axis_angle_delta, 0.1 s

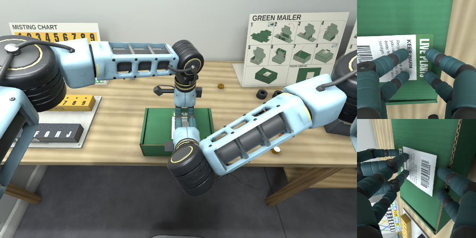R 419 -6 119, 77 5 -63, -63 -3 -78, 59, tips 19 -39 132, 19 36 132, -19 38 132, -19 -38 132. L 511 -5 96, 5 0 -100, 100 1 5, 21, tips 19 19 131, 19 -18 130, -19 -18 130, -19 19 131. Base. Head 2 52. Camera 126 3 555, 62 2 -78, 3 -100 0

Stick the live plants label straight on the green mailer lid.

right position: -1.5 -1.4 0.7; rotation: -0.04 0.74 -0.67 0.7; gripper: 6.6; thumb: 0.0 0.1 0.0; index: 0.0 0.5 0.0; middle: 0.0 1.0 -0.1; ring: 0.0 0.7 -0.1
left position: 0.2 0.0 -0.7; rotation: -0.07 -0.99 -0.15 1.2; gripper: 2.2; index: 0.0 -0.2 0.2; middle: 0.0 -0.5 0.1; ring: 0.0 0.1 0.0
base: 0.0 0.0 0.0
